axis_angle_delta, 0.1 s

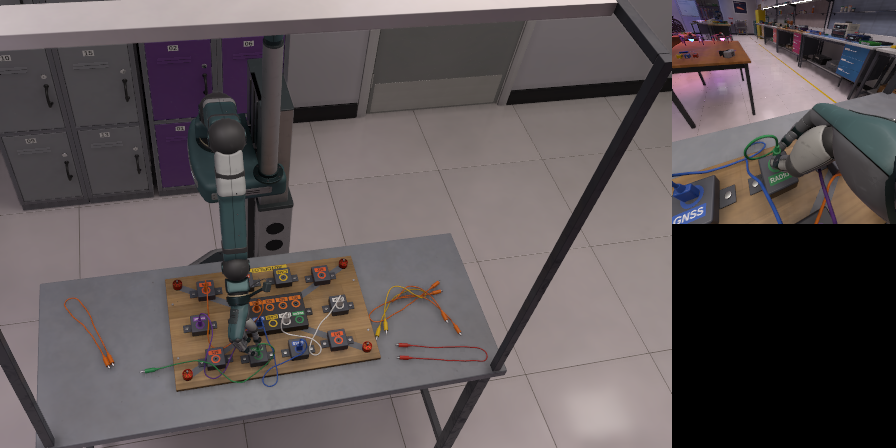R 65 645 73, -46 38 -80, 69 72 -6, 1, tips 14 35 124, 16 57 125, 6 45 65. Base. Camera 276 1621 1846, -24 -59 -77, -96 25 10

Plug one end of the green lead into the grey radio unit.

position: -0.2 0.1 -0.1; rotation: -0.05 0.64 0.77 0.1; gripper: 0.0; thumb: 0.0 0.6 -0.1; index: 0.1 -0.5 -0.1; middle: 0.0 0.0 0.0
base: 0.0 0.0 0.0
